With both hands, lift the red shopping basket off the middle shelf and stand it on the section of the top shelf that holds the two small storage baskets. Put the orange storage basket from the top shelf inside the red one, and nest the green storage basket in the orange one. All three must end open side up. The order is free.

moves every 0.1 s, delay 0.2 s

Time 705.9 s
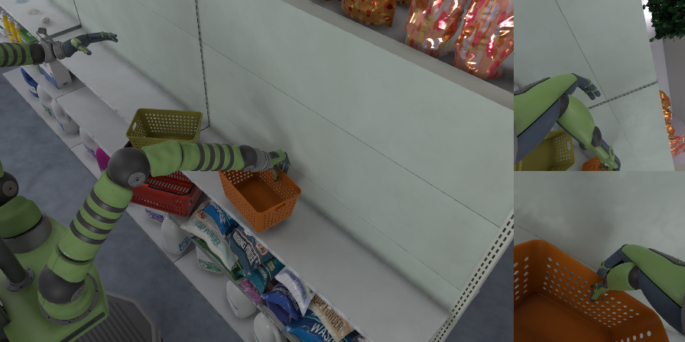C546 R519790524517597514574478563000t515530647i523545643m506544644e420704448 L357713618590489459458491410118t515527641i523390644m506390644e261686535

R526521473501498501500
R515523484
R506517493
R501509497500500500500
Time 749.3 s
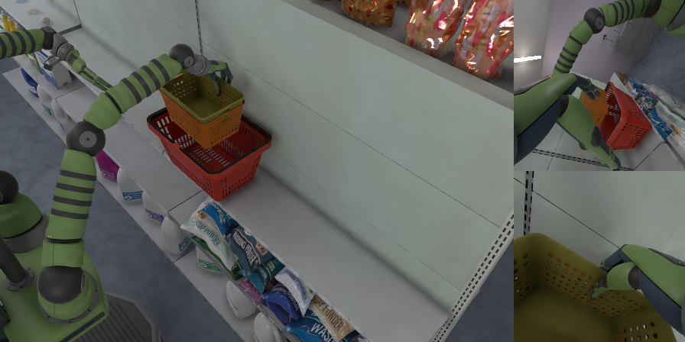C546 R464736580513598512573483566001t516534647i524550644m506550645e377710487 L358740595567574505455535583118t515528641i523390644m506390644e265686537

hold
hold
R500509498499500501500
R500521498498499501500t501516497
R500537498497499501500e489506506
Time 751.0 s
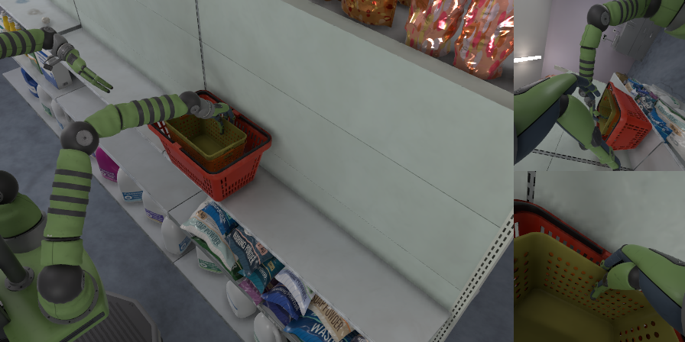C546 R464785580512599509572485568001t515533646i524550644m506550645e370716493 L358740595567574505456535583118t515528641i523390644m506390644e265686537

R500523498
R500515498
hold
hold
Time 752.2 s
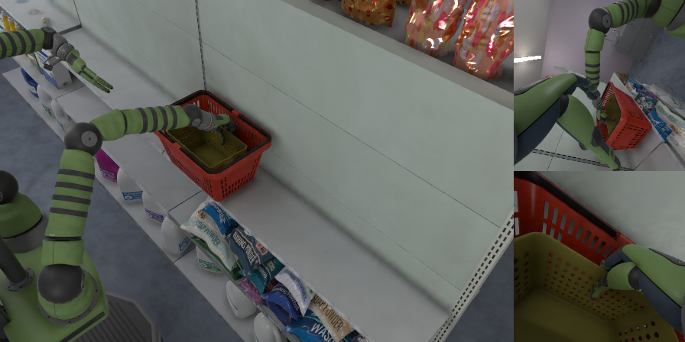C546 R464794580512599509572485568001t515533646i524550644m506550645e371718495 L358740595567574505456535583118t515528641i523390644m506390644e265685537

hold
R499499498502500498500t502512499i497491496m500494497
R498499498503500496500t500504500i499497499m500498499
R498498497505500495500t500499500i500501500m500501500
R498498496505500495500t500499500m500501500
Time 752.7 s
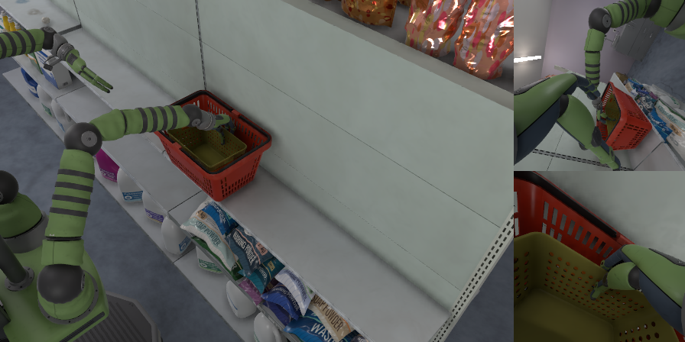C546 R464794580514599510572483568003t515533646i524551645m507550645e371717494 L358740595567574505456535583118t515528641i523390644m506390644e265685537

R498497496505500495500t500499500i500501499m500502499
R497493496505500494500t500498500i500502499m500502499
R497481495504500495500t500495500i500506499m500506499
R496467495t500489500i500510500m500510500
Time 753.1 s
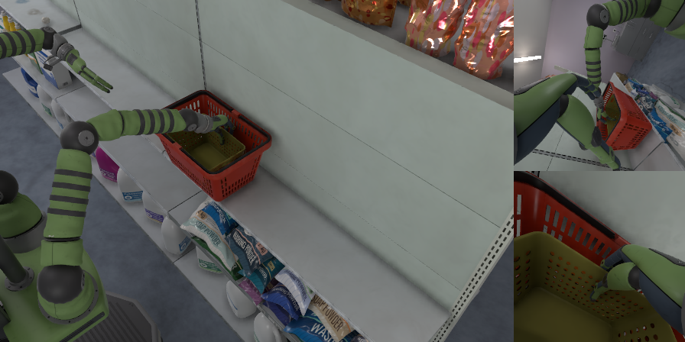C546 R464793579519597516571475566007t515530646i524553644m506553644e370714492 L358740595567574505456535583118t515528641i523390644m506390644e265685537

R495453494t500485500i499513500m500513500
R494444493t500482500i499516500m500516500e481490491
R492436491t500482499i499517500m500516500e479489490
R490432489t500482498i500516500m500516500e479487488
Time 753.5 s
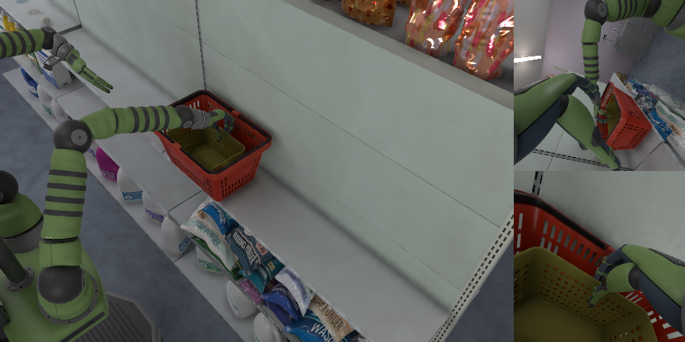C546 R462782578522596518570472566039t515514647i523568644m507568644e366710488 L358740595567574505456535583118t515528641i523390644m506390644e265686537

R489429486t500483497i500516500m500516500e480485484
R487429482501500500500t500483499i500516500m500517500e481482481
R484434473501500499500t500483499i500516500m500517500e479478474
R482439464502500498500t500483498i500516500m499517500e476474466
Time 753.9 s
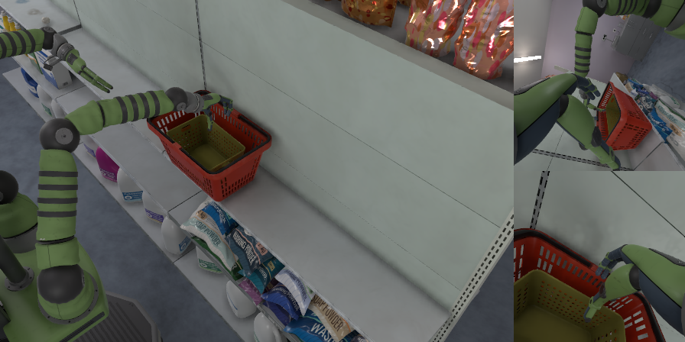C546 R459761575522596518570472566083t515492645i523590644m507590644e359705484 L358740595567574505456535583118t515528641i523390644m506390644e265685537

R479449452502500498500t500485496i500515500m499515500
R477458443502500497500m500509499
R476468436503500497500
R476476433503500497500
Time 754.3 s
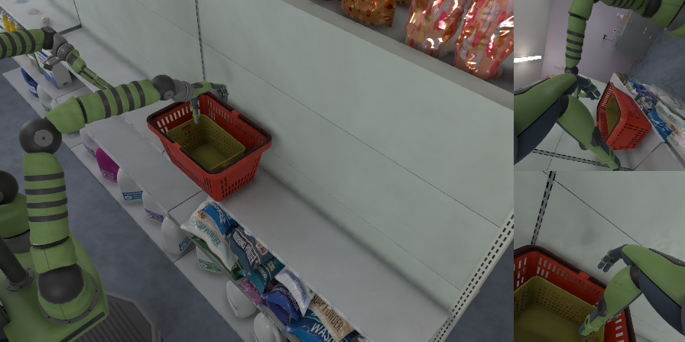C546 R453744563524595520569468565118t515474641i523610644m506609644e351696471 L358740595567574505456535583118t515528641i523390644m506390644e265686537

R476482431503500497500
R476485430503500497500
R476486432503500496500e468484436
R477487435503501496500e468490440
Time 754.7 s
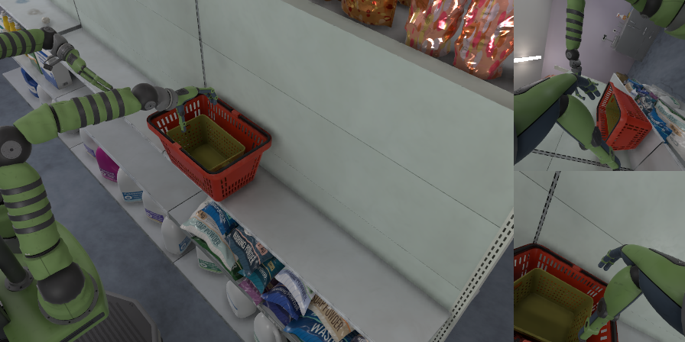C546 R445737543528593524567463564118t515473641i523610644m506610643e342687451 L358740595567574505456535583118t515528641i523390644m506390644e265686537

R481489445e472495451
R485491456501500498500e479498461
R491493471e486500476
R495496484e492500488
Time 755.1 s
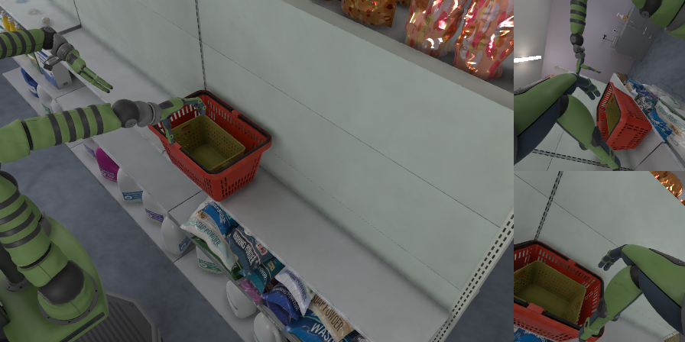C546 R439733527531591526566459563118t515473641i523610644m506610643e334684436 L358740595567574505456535583118t515528641i523390644m506390644e265686537

Re496501496
hold
hold
hold
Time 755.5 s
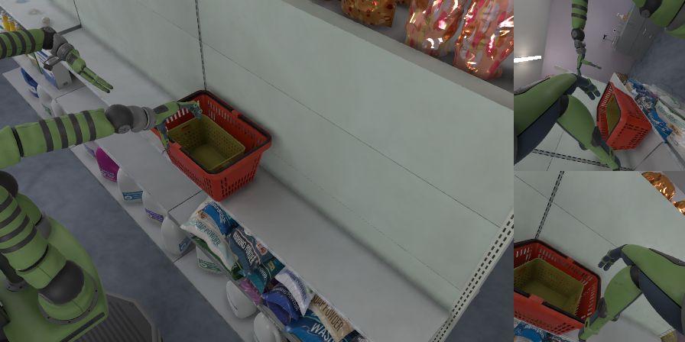C546 R437732522532591527566459563118t515473641i523610644m506610643e331684430 L358740595567574505456535583118t515528641i523390644m506390644e265686537

hold
hold
hold
hold
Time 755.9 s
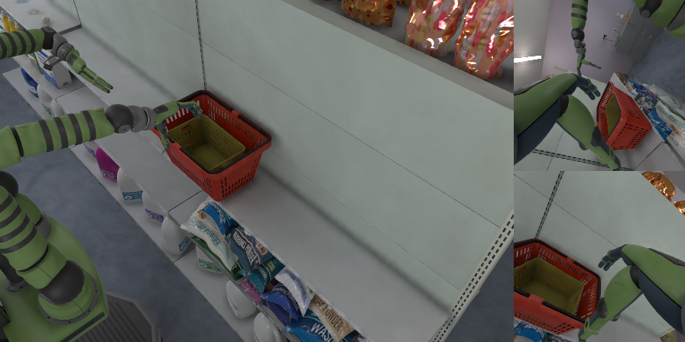C546 R437732522532591526566459563118t515473641i523610644m506610643e331684430 L358740595567574505456535583118t515528641i523390644m506390644e265686537

hold
hold
hold
hold
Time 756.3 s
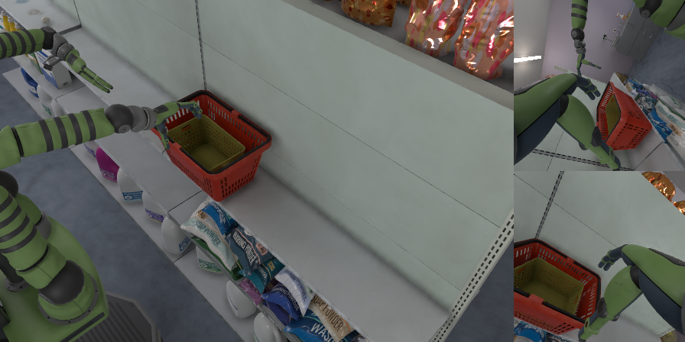C546 R437732522532591526566459563118t515473641i523610644m506610643e331684430 L358740595567574505456535583118t515528641i523390644m506390644e265686537

done
